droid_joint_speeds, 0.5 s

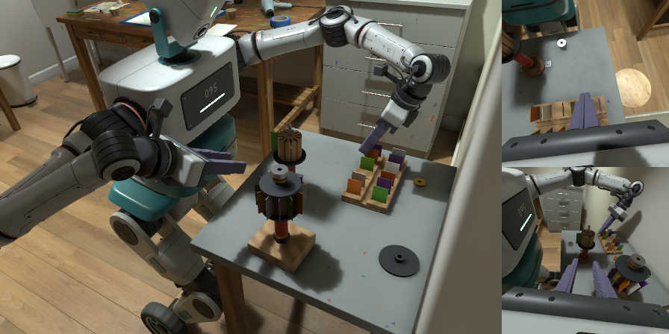R joints 145 97 -117 137 -44 62 -32, 306 -158 184, 21 81 -54, 97 -25 0, 36. L joints 108 20 -111 59 -54 107 -143, 485 177 62, -42 0 -91, -1 100 0, 0. Torso joints 200. Base. Camera 686 -653 652, -44 65 -61, 85 51 -7

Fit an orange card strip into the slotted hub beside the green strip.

[0.00, 0.00, 0.00, 0.00, 0.00, 0.00, 0.00, 0.72, 0.31, 0.11, 0.07, 0.32, 0.27, 0.07, 0.46, 1.00, 0.000, 0.000, 0.000, 0.000]
